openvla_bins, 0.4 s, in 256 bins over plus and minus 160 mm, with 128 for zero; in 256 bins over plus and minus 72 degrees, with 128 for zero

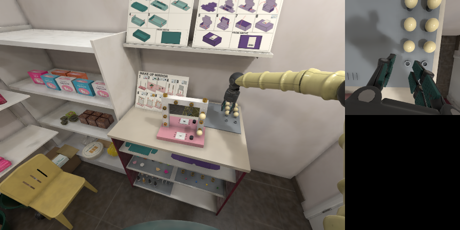R 389 -45 956, 3 71 70, 84 36 -40, 43. Base. Camera 677, 0 -78 -63

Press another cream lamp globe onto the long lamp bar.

153 121 165 111 124 135 98 128 128 128
